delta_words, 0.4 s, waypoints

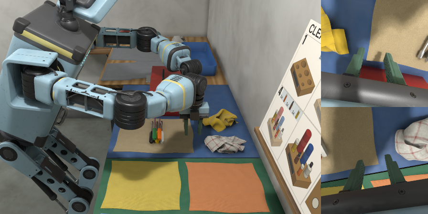R 127 696 1056, 1 100 -1, 100 -1 2, 41. L 123 707 1228, -1 100 -1, -100 -1 1, 39. Base. Camera 769, 0 48 87, 100 0 0

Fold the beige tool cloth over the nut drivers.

R left 10 down 13 near 3 L left 6 down 13 near 1 B500500500
